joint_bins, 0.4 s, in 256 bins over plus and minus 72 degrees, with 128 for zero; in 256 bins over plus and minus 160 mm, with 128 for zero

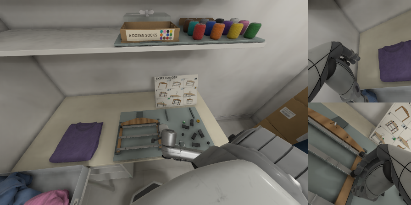R joints -7 36 -45 122 -18 -80 78, 417 -254 815, 4 0 -100, 92 -39 4, 25, tips 15 29 134, 25 70 134, 7 71 135, -11 44 71. L joints 2 77 12 135 65 -82 42, 494 451 1171, 0 0 -100, -100 0 0, 104, tips 9 10 133, 25 -112 135, 6 -113 135, -11 -113 131. Torso joints 835. Base. Head -29 46. Camera 121 -35 1535, 61 -34 -72, -48 -88 0

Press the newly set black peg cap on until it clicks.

126 134 132 138 133 124 125 66 128 128 128 127 128 128 128 128 128 128 128 128 127 128 129 129 128 128 128 255 128 128 128 128 128 128 128 128 128 128 128 128 129 128 128 128 128 128
